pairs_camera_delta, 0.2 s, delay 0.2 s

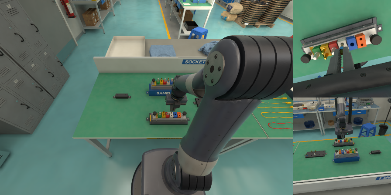R 162 72 693, 0 62 78, 100 0 0, 7. Base. Head 0 52. Camera 713, 0 -62 -78

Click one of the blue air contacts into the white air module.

position x=+1 y=+1 z=+2 rotation rx=+0.1 ry=+0.0 rz=+0.0 grip=-7 | base forward=+0 left=+0 turn_left=+0.0
